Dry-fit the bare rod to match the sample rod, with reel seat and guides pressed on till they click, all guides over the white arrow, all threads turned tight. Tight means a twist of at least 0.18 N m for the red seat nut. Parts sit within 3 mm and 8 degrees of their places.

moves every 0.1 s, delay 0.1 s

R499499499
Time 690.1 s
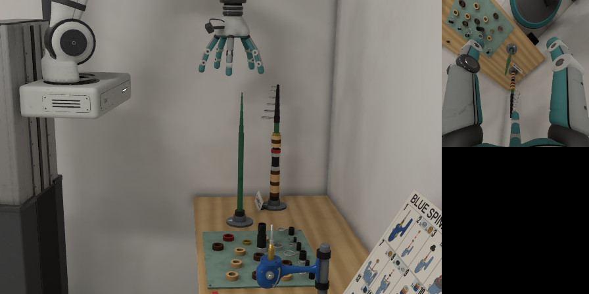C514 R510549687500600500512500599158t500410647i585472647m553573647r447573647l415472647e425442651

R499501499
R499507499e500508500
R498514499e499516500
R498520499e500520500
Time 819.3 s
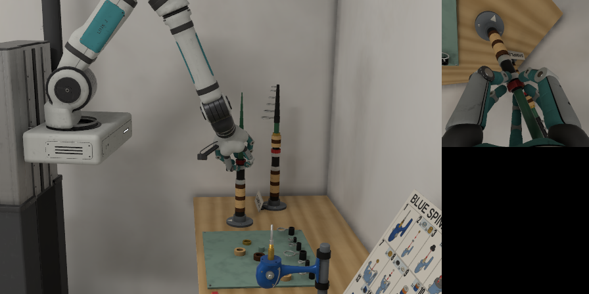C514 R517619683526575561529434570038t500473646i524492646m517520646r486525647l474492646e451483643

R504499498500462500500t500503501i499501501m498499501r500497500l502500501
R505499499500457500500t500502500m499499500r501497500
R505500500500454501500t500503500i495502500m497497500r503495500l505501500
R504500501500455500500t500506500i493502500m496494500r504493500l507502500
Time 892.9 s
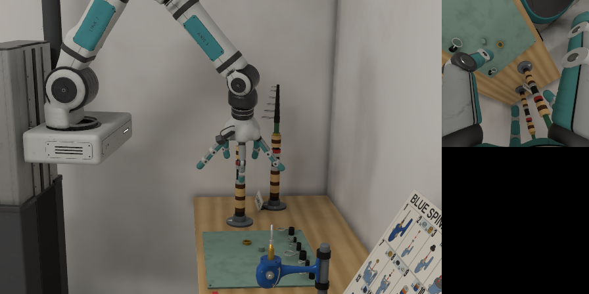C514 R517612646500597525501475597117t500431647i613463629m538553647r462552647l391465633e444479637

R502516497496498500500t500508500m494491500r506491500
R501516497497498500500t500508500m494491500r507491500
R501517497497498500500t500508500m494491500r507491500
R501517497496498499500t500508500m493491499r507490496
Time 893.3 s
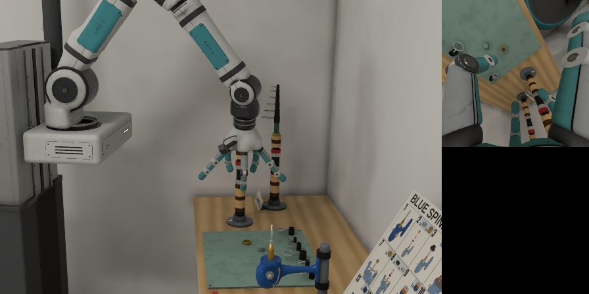C514 R518620645499598519499481598093t500441647i613463629m531543647r470541647l391465633e449482637

R501518497496499499500t500508500m493491495r507490492
R501518498496499500500t500509500m493490491r506491489
R501517497496498500500t500510498m493491488r506492489
R501517497496498499500t500511494m494491490r506492493
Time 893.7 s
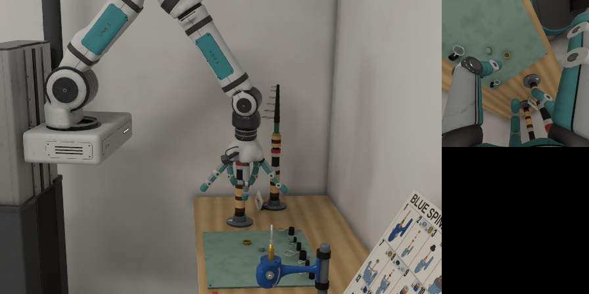C514 R519628644499599513496487599065t500451647i613463629m522531640r479529637l391465633e455486638

R502517497496498499500t500511491m494492494r502497497
R501518497496499499500t500511489m498497498r502497499
R501518497496499499500t500510492m498497500r502497500
R501517497497499500500t500510495m499498500
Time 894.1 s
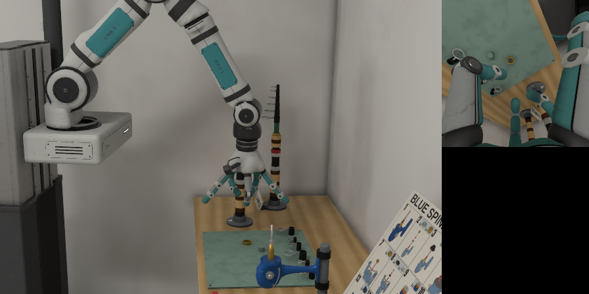C514 R520636642500600507494493600045t500466636i613463629m517523633r483523633l391465633e460490639

R501517497497498500500t500502501i499501501m497496498r502497498l497499497
R501516498t500495503i501500500m499499500r500499500l496499496
R500516498498499499500t500497499
R499516498497499499500t500502498
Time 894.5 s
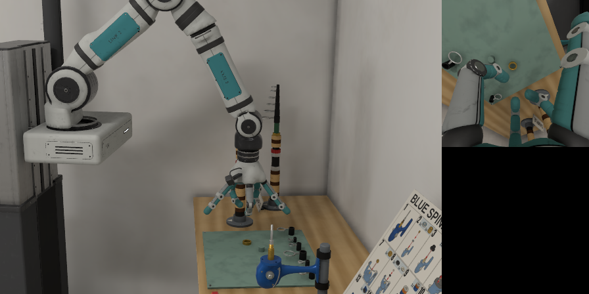C514 R521644642499600503492497600039t500468636i613463629m515521632r485521632l391465633e466495640

R499515498t500505497
R500513498499500500500l496498496
R500510498t500503500l498499498
R499508499t500502500
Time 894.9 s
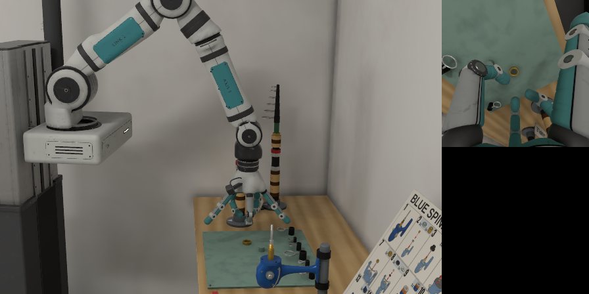C514 R521651641499600501491499600037t500472632i612464630m515521633r484521633l391465633e470499641

R499508499l497499498
R499508499
R499505499l496499496
R499502500
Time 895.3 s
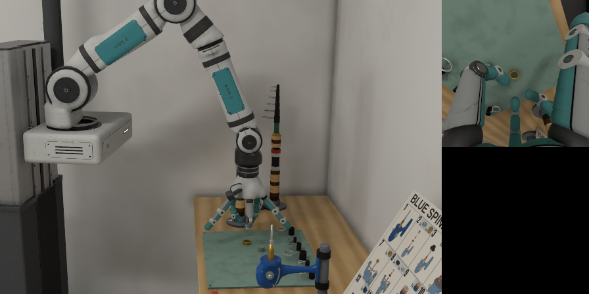C514 R521655641499600501491499600036t500474633i612464630m515521633r484521633l390464631e472502641

hold
R499499499
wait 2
R499507499
R500515499
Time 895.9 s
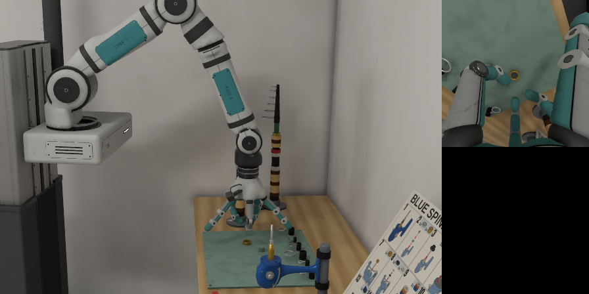C514 R521655641500600501491499600036t500474633i612464630m515521633r484521633l387464629e473503641

R500520499
R500522499t500502500m499498500r501499500
R499521499t500505500m497495500r504496500
R500517499t500508500m495493500r505493500
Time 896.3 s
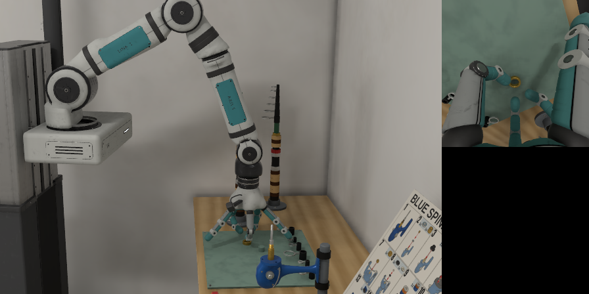C514 R521664641499600501491499600035t500474633i612464630m515521633r484521633l387464629e477509641

R499509499t500510500m497496500r506491500
Rt500504500m496495500r503496500
Rt500499499m499499499r500500499
Rt500501497i499500501m498497497r502498497l503501503
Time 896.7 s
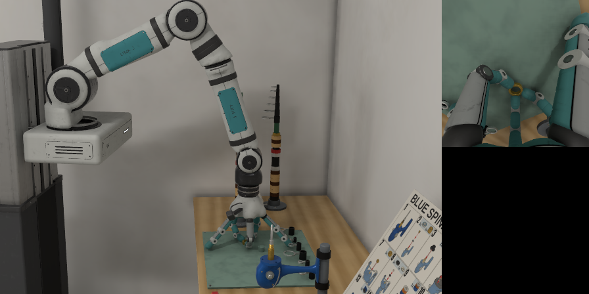C514 R521668641500600501491499600021t500482633i612464630m511516634r489515634l387464629e479513640

R499501500t500503497i496501504l506502505
Ri493502506l506502505
R499496499i493502506l506502505
R499493499i494502505l506502505
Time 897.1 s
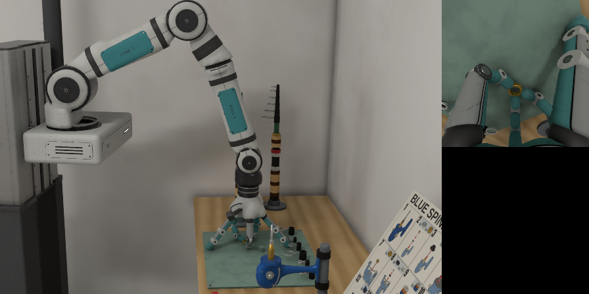C514 R521669641500600501491499600021t500481632i609464633m511514632r489515632l391465632e480513641

R499489499l506502505
R498485500i497501502l506502504
R499475500l506502504
R499464500l506502504
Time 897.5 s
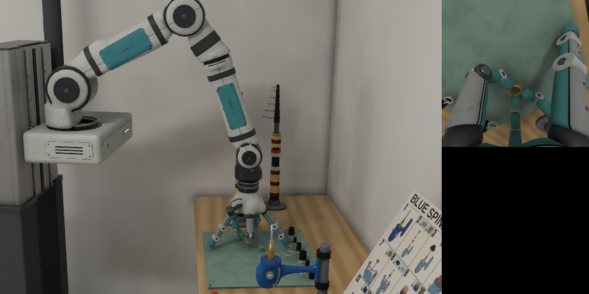C514 R521664641500600501491499600021t500481632i603466638m511514632r489515632l398467638e477509641

R499454502i497501502l506502504
R499449505
R499448508500501500500i496501503r501498499
R498449511500502500500
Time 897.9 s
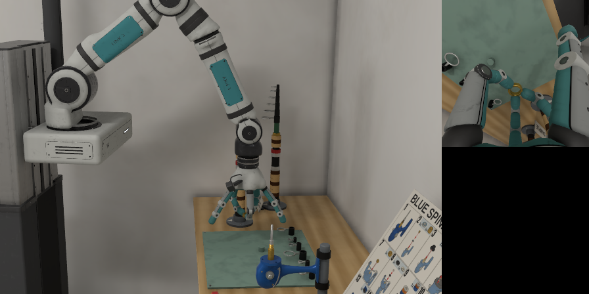C514 R521645642500600501491499600021t500481632i600467639m511514632r489515632l405469642e467496641

R498450513500502501500
R498450515500502501500i501500499
R498450516500502500500
R497450517500503500500
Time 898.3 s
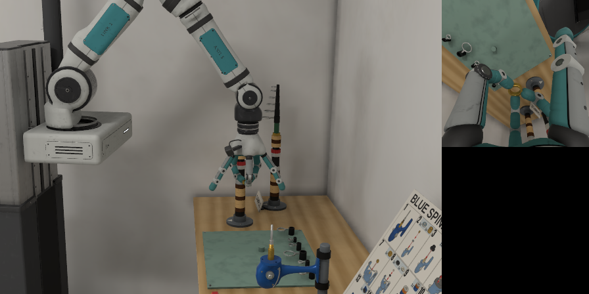C514 R521623648500600500494500600021t500481632i598468641m511515632r489515632l406470643e453484644

R498451517i499501501
R498451516500502501500
R498451516501503501500
R498450517501503500500i500500499
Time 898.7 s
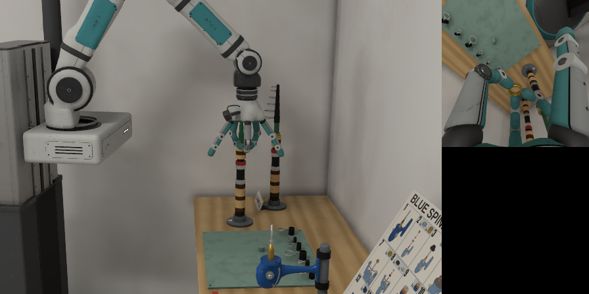C514 R520601656500600500498500600021t500481632i599468641m511515632r489515632l406470643e439476646

R498450517500502500500
R497451517500502501500i500500499
R497452519500502501500i496501502
R498455523500502500500
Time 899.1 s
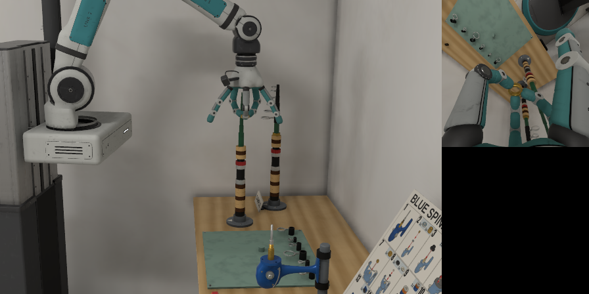C514 R519579664500600500502500600021t500481632i598469641m511515632r489515632l406470643e429472646

R497465531501502500500
R496477537
R496489534
R497497525
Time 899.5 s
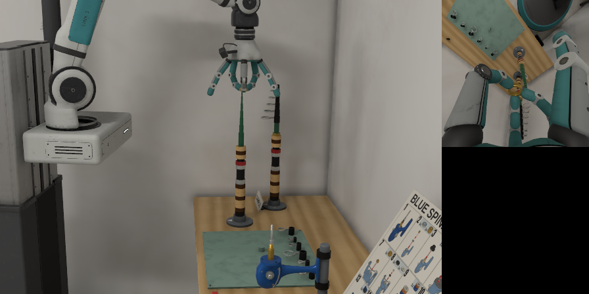C514 R518564678500600500504500600021t500481632i594470643m511515632r489515632l406470643e425472648

R497500512
hold
R499499499
hold
